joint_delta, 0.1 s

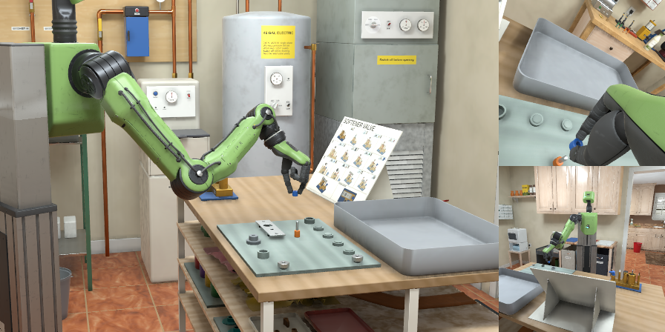R joints 23 28 102 -103 46, 532 -389 962, -4 0 -100, 61 -79 -3, 4, tips 15 33 125, 16 59 126, 7 45 66, -10 41 59. Torso joints 743. Base. Camera -892 -1811 1401, 65 74 -18, 75 -66 0

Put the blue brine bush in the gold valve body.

R500500499500500496t500508498i501492498m500499500r500500500 B500500555
